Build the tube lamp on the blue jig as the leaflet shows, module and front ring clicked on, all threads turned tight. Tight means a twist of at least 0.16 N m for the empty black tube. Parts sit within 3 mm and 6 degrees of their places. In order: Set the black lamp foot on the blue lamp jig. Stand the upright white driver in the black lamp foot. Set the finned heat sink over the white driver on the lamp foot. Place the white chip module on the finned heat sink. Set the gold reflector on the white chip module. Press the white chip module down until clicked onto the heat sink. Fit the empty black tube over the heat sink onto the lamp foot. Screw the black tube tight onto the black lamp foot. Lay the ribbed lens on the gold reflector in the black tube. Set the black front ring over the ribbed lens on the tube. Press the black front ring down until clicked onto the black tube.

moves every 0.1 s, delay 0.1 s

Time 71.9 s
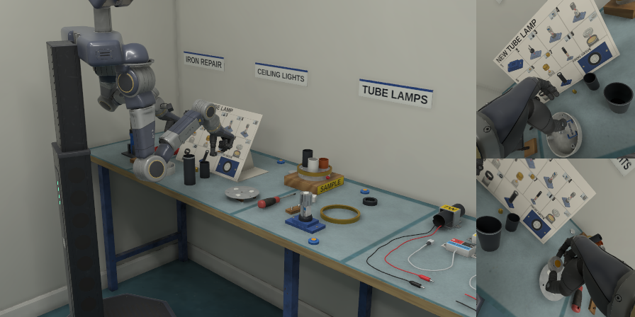C518 R481674791499600500558500581018t517523607i517569608m506545563r490542556l478542551e423662722 L433674846500600500428500431052t514487624i523420626m506420626r490459566l478460559e358637884

B501493469
B501494477
B501496485
hold
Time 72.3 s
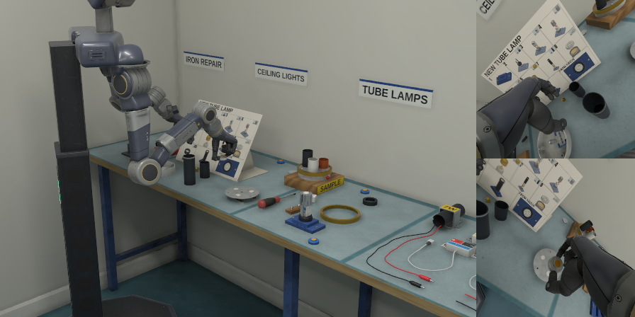C518 R484674779499600500565500576018t517523607i517569608m506545563r490542556l478542551e420662714 L441674838500600500422500438052t514487624i523420626m506420626r490459566l478460559e371637882

hold
hold
hold
hold
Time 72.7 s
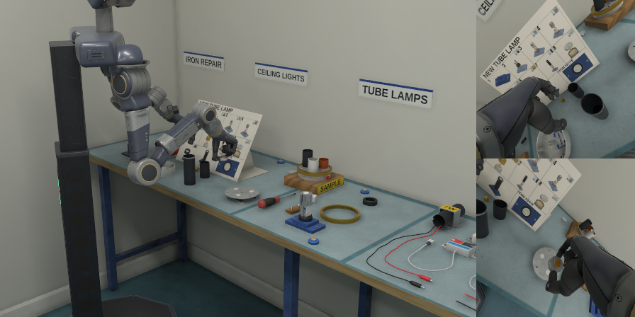C518 R484674779499600500566501575018t517523607i517569608m506545563r490542556l478542551e419662714 L441674838500600500422500438052t514487624i523420626m506420626r490459566l478460559e372637882

hold
Rt499504498i501493497r500501499 L496493511500499500500
L492487525500497500500
L488482540500495500500
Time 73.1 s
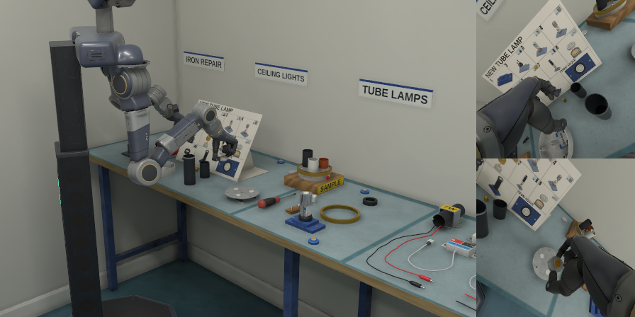C518 R484674779499600500566501575018t517523607i517569608m506545563r490542556l478542551e419662714 L440672841500600500422500437052t514487624i523420626m506420626r490459566l478460559e370636883

L486479551500493500500
L487478556500490500500
L488479558500488500500e460473499
L489480558500487500500e467476497
